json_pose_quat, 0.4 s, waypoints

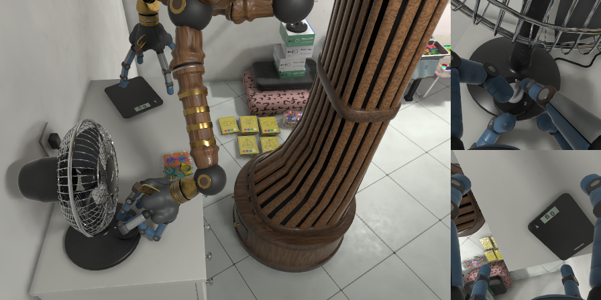R 586 -35 980, 6 6 -100, 51 -86 -3, 195, tips 0 -110 179, 109 0 179, 0 109 179, -109 0 179. L 665 435 847, 86 -1 -52, 44 -51 74, 16, tips 0 2 180, 34 0 132, 0 -34 132, -34 0 132. Camera 435 960 1671, -6 -67 -74, -100 9 1
{"right": {"position": [0.586, -0.035, 0.980], "rotation": [0.023, -0.964, -0.262, -0.036], "gripper": 0.195, "thumb": [0.000, -0.110, 0.179], "index": [0.109, 0.000, 0.179], "middle": [0.000, 0.109, 0.179], "ring": [-0.109, 0.000, 0.179]}, "left": {"position": [0.665, 0.435, 0.847], "rotation": [0.248, 0.756, 0.431, 0.425], "gripper": 0.016, "thumb": [0.000, 0.002, 0.180], "index": [0.034, 0.000, 0.132], "middle": [0.000, -0.034, 0.132], "ring": [-0.034, 0.000, 0.132]}}

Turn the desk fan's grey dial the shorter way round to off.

{"right": {"position": [0.585, -0.034, 0.980]}, "left": {"position": [0.667, 0.438, 0.846], "rotation": [0.246, 0.754, 0.436, 0.426], "thumb": [0.000, 0.001, 0.179], "middle": [0.000, -0.034, 0.133], "ring": [-0.034, 0.000, 0.133]}}
